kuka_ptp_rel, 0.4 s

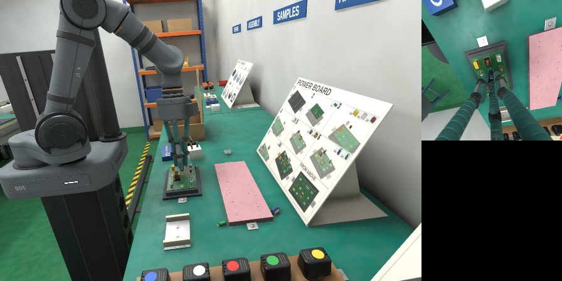R joints -51 -65 16 118 -27 59 80, 76 394 61, 16 0 -99, -45 89 -8, 15. Torso joints 664. Base. Camera 775 440 396, -93 7 -36, 10 99 -7

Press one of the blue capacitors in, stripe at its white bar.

PTP_REL {A1 0.27, A2 -0.21, A3 0.91, A4 0.46, A5 0.19, A6 -1.69, A7 -0.45}
GRIP(9.9)
